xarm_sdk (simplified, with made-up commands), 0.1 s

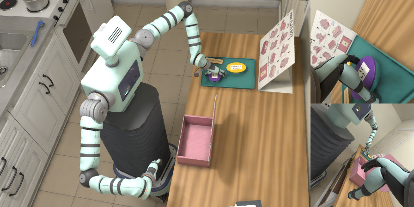R 361 -322 1052, -2 26 -97, -8 96 26, 69, tips 12 -2 104, 18 80 106, 3 80 105. L 361 446 880, -6 23 -97, -96 -27 0, 81, tips 13 18 100, 18 -96 100, 4 -97 101. Base. Camera 802 -784 2454, -36 47 -81, 88 45 -13
right.set_servo_cartesian([360.8, -321.6, 1052.0, 165.1, 0.0, -175.3])
right.set_gripper_position(725)
right.move_thumb(12.5, -1.7, 104.2)
right.move_index(17.9, 79.8, 105.5)
right.move_middle(3.3, 79.5, 104.9)
left.set_servo_cartesian([360.5, 445.8, 880.0, -179.7, 13.8, -74.3])
left.set_gripper_position(850)
left.move_thumb(12.9, 17.5, 99.7)
left.move_index(17.5, -96.3, 99.9)
left.move_middle(3.6, -97.2, 101.3)
base.move(0.0, 0.0, 0.0)

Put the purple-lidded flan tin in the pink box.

right.set_servo_cartesian([360.9, -321.7, 1051.9, 165.1, 0.0, -175.3])
right.move_thumb(12.5, -1.7, 104.1)
right.move_index(17.9, 80.3, 105.5)
right.move_middle(3.3, 79.7, 104.9)
left.set_servo_cartesian([360.7, 445.7, 880.2, -179.7, 13.8, -74.3])
left.move_thumb(12.9, 7.5, 104.6)
left.move_index(17.5, -89.3, 104.9)
left.move_middle(3.6, -88.2, 105.3)
base.move(0.2, 0.2, 0.0)
